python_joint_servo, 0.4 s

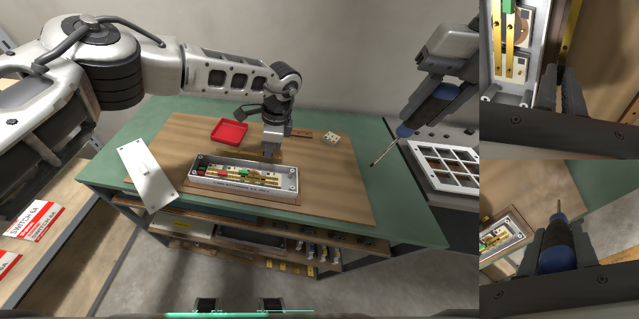R joints 114 70 -90 112 -74 107 -107, 370 -315 266, 0 0 -100, -47 -88 0, 29. L joints 96 -7 -111 65 -75 74 148, 458 -84 72, -1 0 -100, 98 -18 -1, 8. Torso joints 462. Base. Head 0 50. Camera 117 0 450, 64 0 -77, 0 -100 0
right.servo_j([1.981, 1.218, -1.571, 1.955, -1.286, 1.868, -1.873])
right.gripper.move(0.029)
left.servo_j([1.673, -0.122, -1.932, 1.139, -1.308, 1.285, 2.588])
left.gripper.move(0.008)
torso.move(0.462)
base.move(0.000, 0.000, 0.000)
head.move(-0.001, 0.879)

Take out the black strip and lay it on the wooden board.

right.servo_j([1.982, 1.218, -1.571, 1.955, -1.285, 1.868, -1.874])
right.gripper.move(0.000)
left.servo_j([1.582, -0.160, -1.971, 1.037, -1.347, 1.229, 2.534])
left.gripper.move(0.000)
head.move(0.000, 0.878)
